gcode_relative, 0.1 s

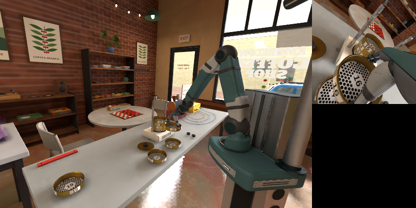R 267 -390 157, 2 -1 -100, 42 -91 2, 96, tips 16 -24 117, 22 112 121, 4 111 123. Base. Camera 527 576 550, -12 -97 -22, -99 12 4

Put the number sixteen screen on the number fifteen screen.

G91 G1 X3.0 Y-18.6 Z11.0 A0.0 B0.2 C-0.2 S96.0
M100 (thumb) -0.8 -1.4 0.0
